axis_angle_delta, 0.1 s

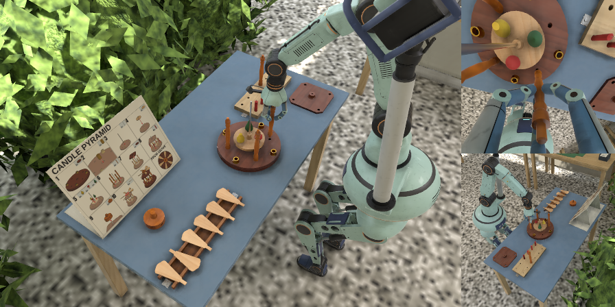R 358 75 154, 0 -3 -100, -21 -98 3, 13, tips 0 -12 146, 13 8 146, -13 8 146. Base. Camera -79 1065 1186, 34 -55 -76, -84 -54 1

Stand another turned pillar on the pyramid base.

position: -0.1 0.1 -0.7; rotation: 0.96 0.28 -0.02 0.3; gripper: 0.0; thumb: 0.0 2.0 -1.1; index: -2.7 -1.5 -1.9; middle: 2.5 -1.4 -1.7
base: 0.0 0.0 0.0
